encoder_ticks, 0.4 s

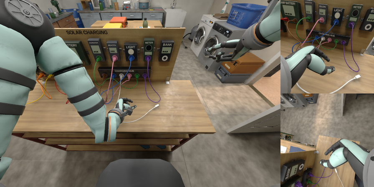R joints 102 96 -68 122 -115 90 -32, 492 -281 332, 71 54 -45, -1 -64 -77, 10, tips 13 23 104, 13 56 105, 6 36 62. L joints 126 27 -134 142 47 -99 -110, 407 34 110, 43 -66 -62, -84 -54 -1, 11, tips 13 -23 104, 13 -56 105, 5 -37 62. Torso joints 245. Base. Head 0 42. Camera 138 -6 507, 65 0 -76, 0 -100 0
3209,3144,1275,3432,744,3073,1689,10,13,23,104,13,56,105,6,36,62,3484,2359,525,3663,2585,916,801,11,13,-23,104,13,-56,105,5,-37,62,245,0,0,2048,2048,2531

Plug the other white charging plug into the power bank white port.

3214,3137,1275,3434,738,3081,1694,10,13,24,104,13,56,105,6,36,62,3482,2366,519,3667,2577,915,804,11,13,-22,105,13,-56,105,5,-37,62,245,0,-63,2047,2048,2531
